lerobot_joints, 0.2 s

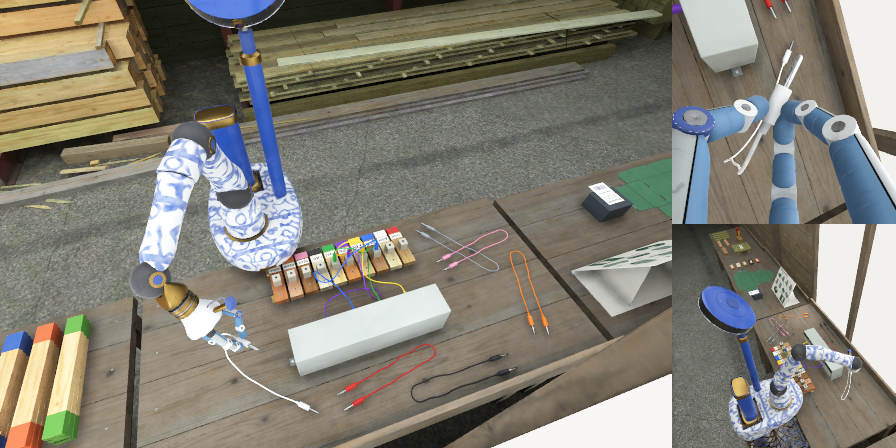R joints 10 19 -14 96 42 62 2, 566 -60 294, 35 42 -84, 72 -69 -5, 6, tips 0 -22 146, 7 1 148, -3 2 146. Torso joints 578. Base. Camera 929 98 1092, -61 17 -77, 30 95 -3
{"j1.pos": 10.2, "j2.pos": 18.9, "j3.pos": -14.1, "j4.pos": 96.1, "j5.pos": 41.6, "j6.pos": 62.2, "j7.pos": 2.3, "grip.pos": 4, "thumb_x.pos": 0.0, "thumb_y.pos": -22.5, "thumb_z.pos": 146.2, "index_x.pos": 7.3, "index_y.pos": 1.4, "index_z.pos": 148.0, "middle_x.pos": -2.8, "middle_y.pos": 1.5, "middle_z.pos": 145.7, "t1.pos": 578.0, "forward.pos": 0.0, "left.pos": 0.0, "turn_left.pos": 0.0}

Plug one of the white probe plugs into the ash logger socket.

{"j1.pos": 10.1, "j2.pos": 18.8, "j3.pos": -14.1, "j4.pos": 96.2, "j5.pos": 41.6, "j6.pos": 62.1, "j7.pos": 2.4, "grip.pos": 8, "thumb_x.pos": 0.0, "thumb_y.pos": -9.3, "thumb_z.pos": 140.2, "index_x.pos": -14.7, "index_y.pos": -8.0, "index_z.pos": 133.8, "middle_x.pos": 13.6, "middle_y.pos": -7.7, "middle_z.pos": 134.3, "t1.pos": 578.0, "forward.pos": -15.8, "left.pos": 27.2, "turn_left.pos": 0.0}
